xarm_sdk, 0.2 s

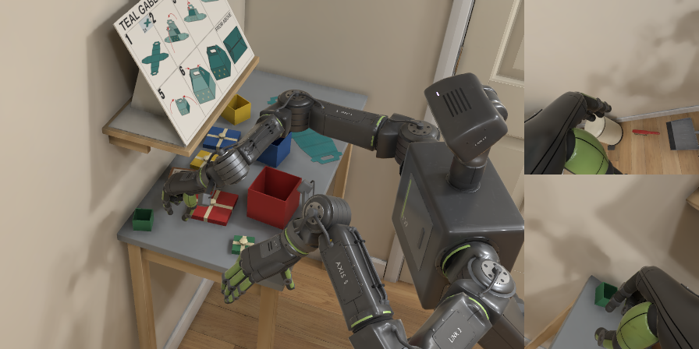R 613 -202 959, 14 -7 -99, 90 -41 16, 14, tips 15 23 125, 16 61 126, 6 44 74, -10 41 66, -22 39 60. L 453 169 1115, 0 0 -100, -100 0 0, 96, tips 15 12 123, 21 -106 124, 4 -106 125, -13 -107 122, -28 -104 102. Base. Camera 573 978 2086, -11 -75 -65, -99 10 5
right.set_servo_cartesian([612.8, -201.6, 958.5, 170.8, 0.1, 65.2])
right.set_gripper_position(126)
right.move_thumb(15.3, 23.1, 125.0)
right.move_index(15.6, 61.2, 125.9)
right.move_middle(6.3, 43.6, 74.2)
right.move_ring(-9.8, 40.6, 66.4)
right.move_little(-21.6, 39.0, 59.5)
left.set_servo_cartesian([452.7, 168.9, 1114.5, 179.9, 0.0, -90.0])
left.set_gripper_position(850)
left.move_thumb(15.1, 12.0, 123.1)
left.move_index(21.1, -105.6, 124.2)
left.move_middle(4.0, -106.2, 125.3)
left.move_ring(-12.5, -106.9, 121.5)
left.move_little(-28.1, -104.4, 102.2)
base.move(0.0, 0.0, 0.0)

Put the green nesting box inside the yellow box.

right.set_servo_cartesian([631.7, -219.7, 951.0, 167.1, 0.1, 56.5])
right.set_gripper_position(17)
right.move_thumb(15.3, 33.8, 123.5)
right.move_index(15.9, 55.1, 124.4)
right.move_middle(6.6, 43.4, 74.7)
right.move_ring(-9.8, 40.2, 66.6)
right.move_little(-21.3, 39.3, 59.7)
left.set_servo_cartesian([452.7, 169.2, 1114.3, 179.8, 0.0, -90.0])
